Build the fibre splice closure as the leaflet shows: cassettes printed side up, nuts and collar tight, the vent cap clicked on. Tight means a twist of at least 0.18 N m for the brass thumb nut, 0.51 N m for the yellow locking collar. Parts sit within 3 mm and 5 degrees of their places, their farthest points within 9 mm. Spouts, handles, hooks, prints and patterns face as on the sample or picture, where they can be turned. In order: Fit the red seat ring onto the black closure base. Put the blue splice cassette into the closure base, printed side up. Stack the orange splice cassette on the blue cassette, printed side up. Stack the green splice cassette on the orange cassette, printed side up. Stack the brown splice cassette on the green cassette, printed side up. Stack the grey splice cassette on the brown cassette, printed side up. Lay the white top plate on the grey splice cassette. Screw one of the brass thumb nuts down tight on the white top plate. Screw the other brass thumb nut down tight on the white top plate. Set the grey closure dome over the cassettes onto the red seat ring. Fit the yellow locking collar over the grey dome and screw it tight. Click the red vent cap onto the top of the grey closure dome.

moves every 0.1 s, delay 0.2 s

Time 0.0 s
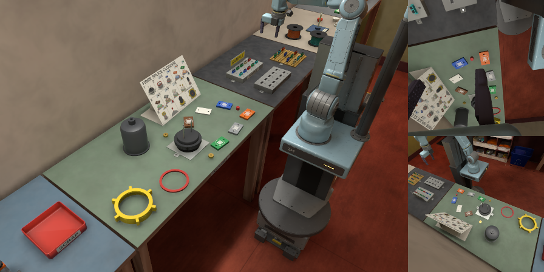C541 R591670631500600500581500441072e655617580

hold
R498500497500503500500
R495500493500509500500
R490499484500519500500
R484498475500530500500
R478498466501538500500
R475498462501543500500
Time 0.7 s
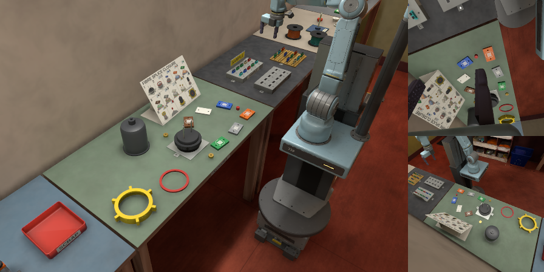C541 R587670624500600500561500421072e652613575

R473498459500545499500e465482453
R473499458500545499500
R473500458500544499500
R475500460499540499500
R475500462499538498500
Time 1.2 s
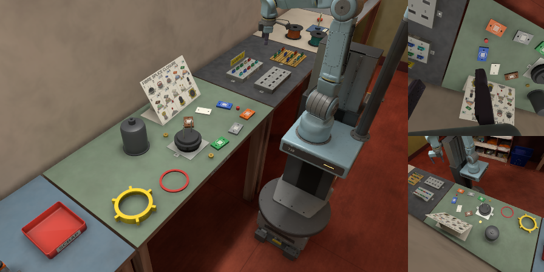C541 R574669605501600501492501400072e637606555

R475501460499538498500
R473502457498538498500
R472502457497538498500
R471502455497537498500
R470503453496536498500
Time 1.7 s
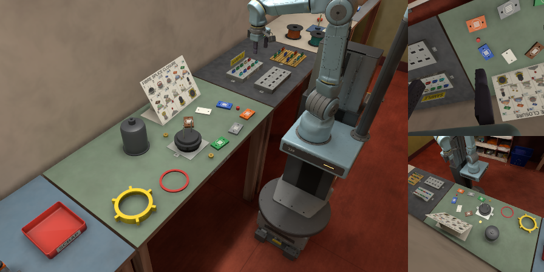C541 R558670581504600495423500436072e625605543

R471504454495535499500e483502486
R470504454495533499500e484503486
R470504453494532499468
R469505453494530500500
R469506454494528501500
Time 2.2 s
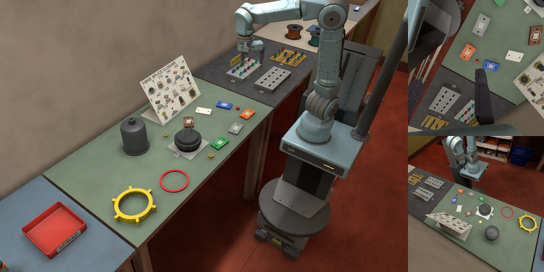C541 R544671558502599486401500489072e618606536

R469506454493526502500
R469507454492524503500
R469508455493522504500
R469508455493521504500
R469508454492519505500
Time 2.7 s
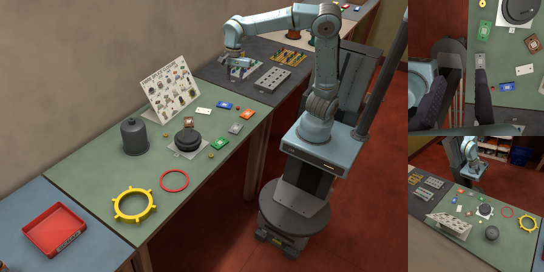C541 R527675533491596475407501538040e609608525

R468508455492517506500
R468508455493516507500
R468509455493514507500
R469510455493512508500
R469510456492511509500
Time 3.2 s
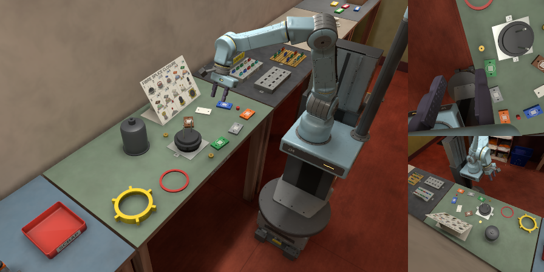C541 R508681505471590468427500568040e601614508

R469511455492509509500
R468511456493507509500
R468511456493505510500
R469512456493504511500
R471511459493502511500
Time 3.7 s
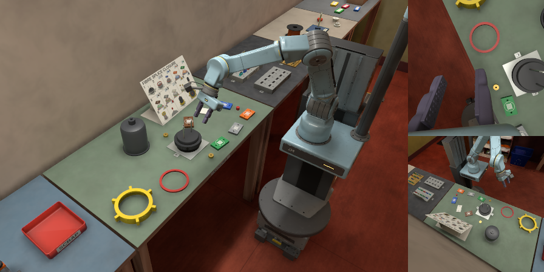C541 R493686484455581463438501578040e595621497

R474510463494501510500
R481507474496500507500
R488503484497500505500
R494500493
hold
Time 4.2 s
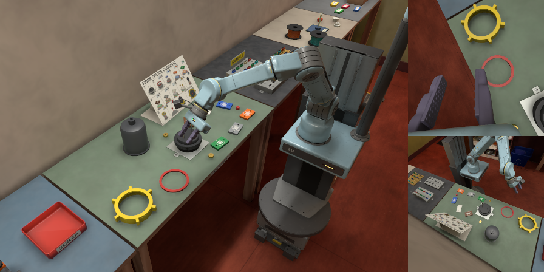C541 R480692465442570457441500581040e587630487

hold
hold
R500506500500498500500
R500514500500497500500e494505498
R499528501500496500500
R499539500500494500492
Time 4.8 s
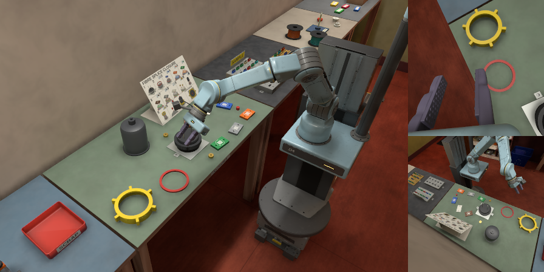C541 R479693463442568456440500580040e586631487

R498549501500493500500
R499552500500492500500
R500553500500491500500
R499553500500491500500e474528495
R499551500500492500500
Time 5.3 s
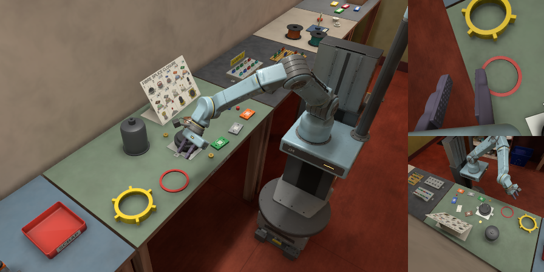C541 R479717463448568449430500572032e573642486

R500544499500493500500
R500532501500495500500
R500520500500497500500
R500509500
hold
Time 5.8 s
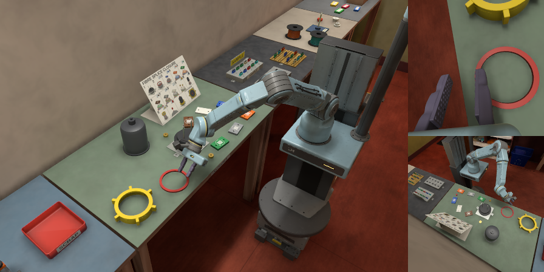C541 R478739464454568443422500563032e564653485

hold
hold
R500505500
R500512500
R501522499
R501529499
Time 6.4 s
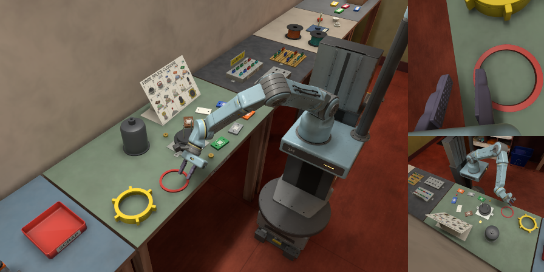C541 R478743464455568443422500562032e562656484

R501530500
R501528500
R502519499
R503511499500500500476
R502504499
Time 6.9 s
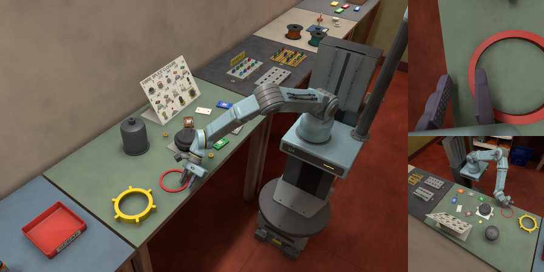C541 R479757463455568443422500562032e558665482

R502501499
R501500499
R500500499500500500496
hold
R500500500
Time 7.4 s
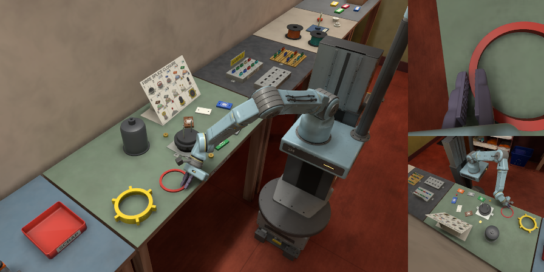C541 R480759463455568443422500562009e558665482

R500499501500500500504
R500493501
R500485501
R501471501
R501459503500499500500e513472506
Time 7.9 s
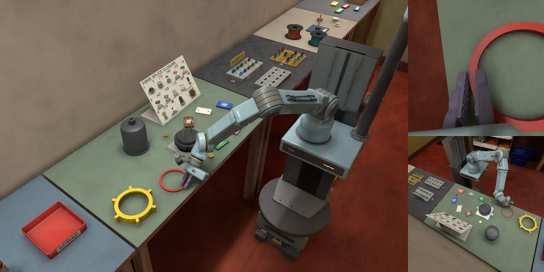C541 R480757463455568443422500562009e559663482

R502450508
R503449514
R505450522
R507455529
R508463538
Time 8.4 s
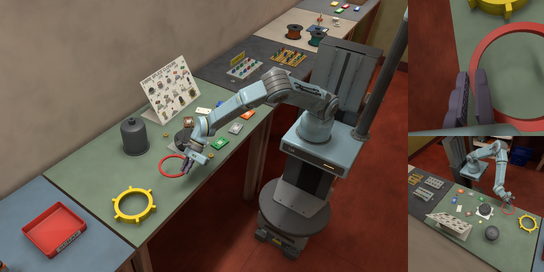C541 R481733467455568442421500561009e567645489

R509471545
R511479548
R512486551
R512491553
R512494553500499500500
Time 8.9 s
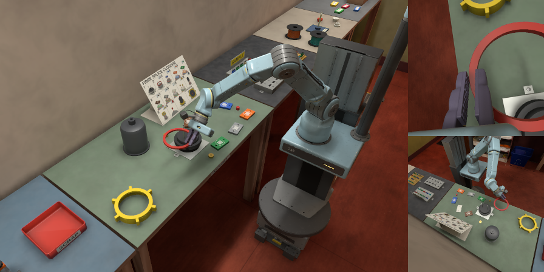C541 R486717490455568442421500561009e572632504

R512499550
R510504544
R506508529
R503510515
R501507505
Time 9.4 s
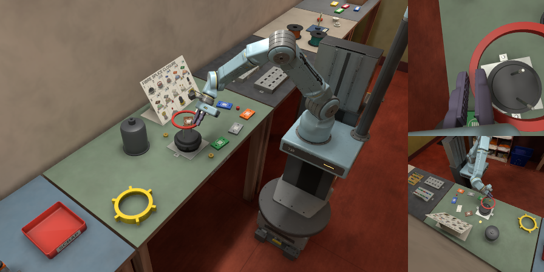C541 R492716514455568442420500561009e571629516

hold
hold
hold
R500505500499500499500
R500512500498500498500
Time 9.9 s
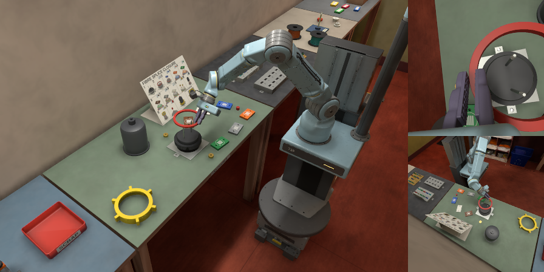C541 R493718518455568442420500561009e569630518

R498523501497500496500
R498531502496500494500
R499536502496500495500
R500535501497500496500e478525501
R500528501e483521499
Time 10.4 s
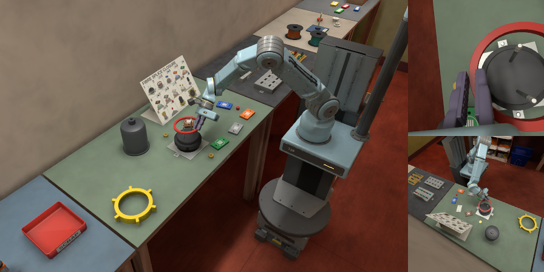C541 R493731519461568438421509560009e560638519

R499521500
R500514500500500500500
R500511500
hold
hold
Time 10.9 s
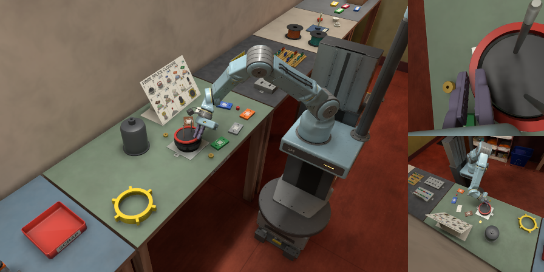C541 R492742519462568437421512560009e554645519

hold
R500500500
R500500500500500500514
hold
hold
hold
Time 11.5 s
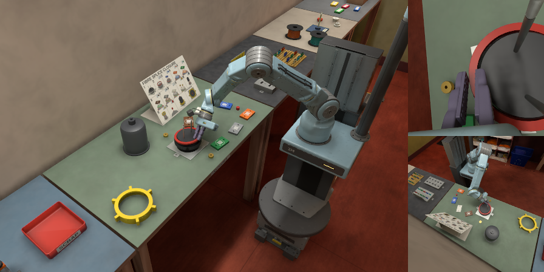C541 R492743519462568437421512560014e553646519

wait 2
R501495500
R501487500
R500475500
R500464500501500501540
R499456501503499502540
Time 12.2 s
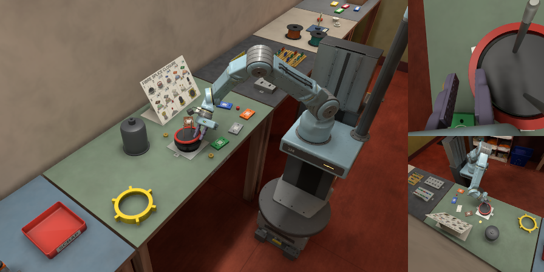C541 R492740519462568437421512560023e554644519

R497453504503499502540
R490461516504499503531
R483473529504499503500
R479487535504500503500
R481499534503500502500
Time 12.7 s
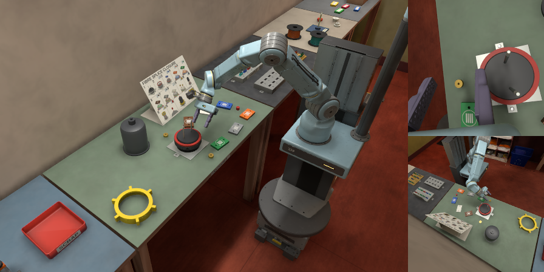C541 R491719522460569440420506560061e565633520

R486503525502500502500
R491503516
R496501506
hold
R500501500
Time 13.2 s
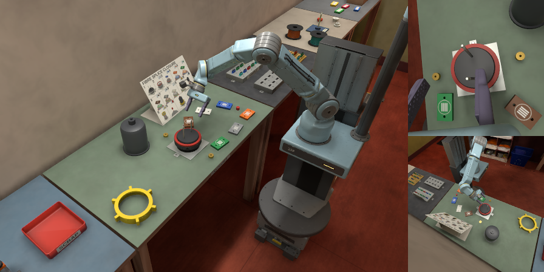C541 R482716537458571443420500560065e560636528

hold
hold
R503502504500502500500
R508504510500505500500
R515507519500510500500
R521511527501514500500
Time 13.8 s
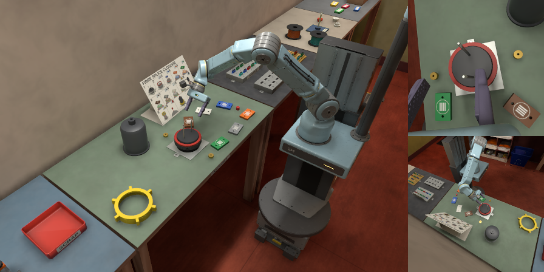C541 R483717539456570444422500562065e560636528

R525514533501516500500
R527516537500518499500
R527516537500519499500e502498504
R528515537500519500500e500500504
R529515537500519500500
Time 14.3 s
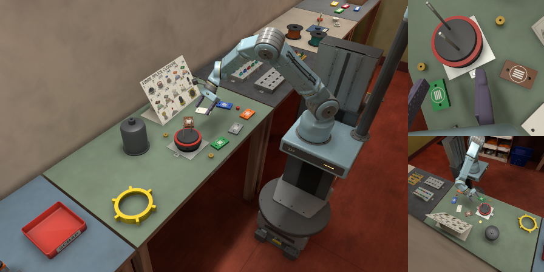C541 R497725557442571461445500583065e563633530

R528516538500519500500
R528516537501518500500
R528516537501518499500
R529515538500519499500
R529515537500519500500
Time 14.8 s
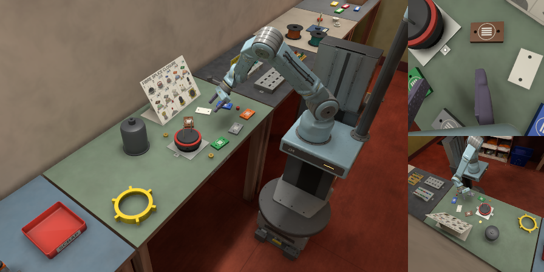C541 R511732575432571481473500596065e562634534

R529516537500519500500
R530516537500519499500
R529516537500518499500
R529515537500518500500
R528515535500518500500
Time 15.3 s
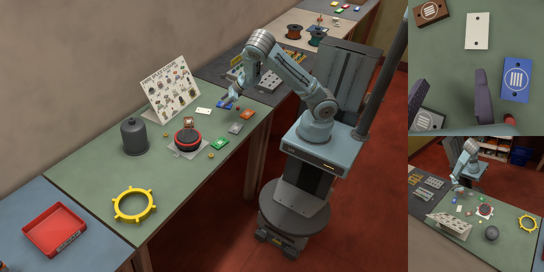C541 R528742597431572508512500599065e556641544

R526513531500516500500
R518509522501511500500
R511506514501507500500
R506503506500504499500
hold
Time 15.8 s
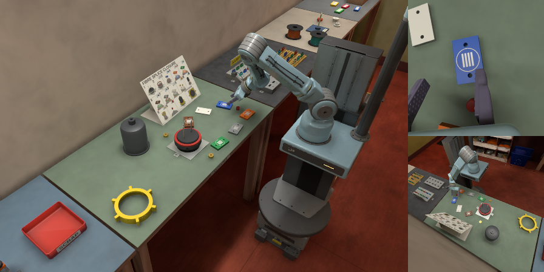C541 R540747611435572525536500593065e551648552

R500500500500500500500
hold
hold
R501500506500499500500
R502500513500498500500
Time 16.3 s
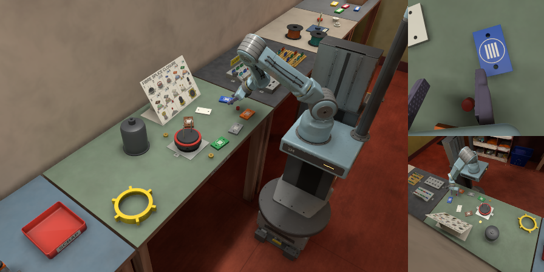C541 R540748612435572526537500593065e551648552

R503501523500497500500
R504501529500496500500
R504501526500497500500
R503500518500498500500
R501500508
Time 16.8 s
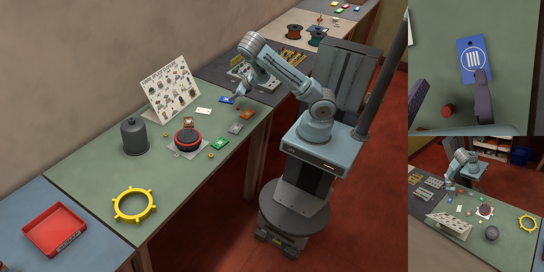C541 R542748623434572523532500595065e552650561

hold
hold
R501507501
R501514503500499500500
R501521503
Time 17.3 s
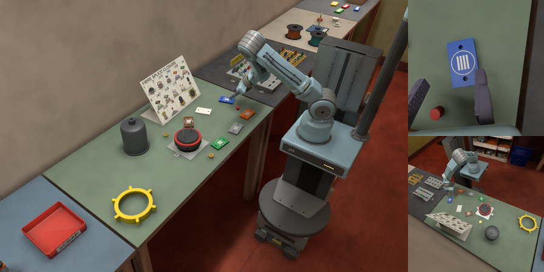C541 R542748626434572522531500595065e553650566

R501524502
R499519500
R499512498500500500479
R499505496
hold
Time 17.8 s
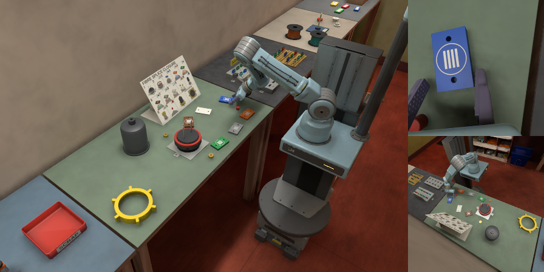C541 R542759627434572521530500595065e549659571

hold
R500500500
R500500500500500501491
hold
R500500500500500500500
